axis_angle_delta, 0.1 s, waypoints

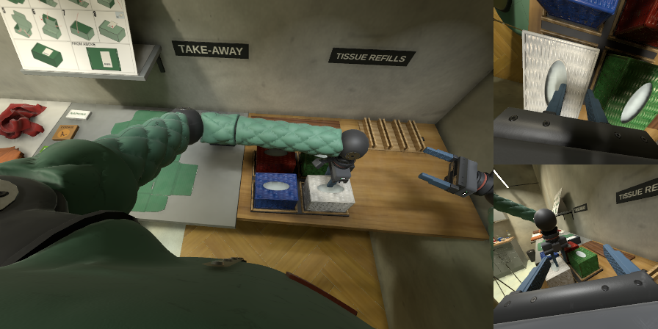R 643 -403 246, 22 98 -1, 98 -22 0, 100. L 587 -156 106, 0 0 -100, 96 26 0, 36. Base. Camera 127 15 825, 51 16 -85, 30 -95 -1

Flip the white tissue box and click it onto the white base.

right position: 0.1 -0.1 -0.1; rotation: -0.07 -0.36 0.93 0.2
left position: -0.1 0.0 -1.5; rotation: 0.40 -0.91 0.14 0.3; gripper: 2.0
base: 0.0 0.0 0.0
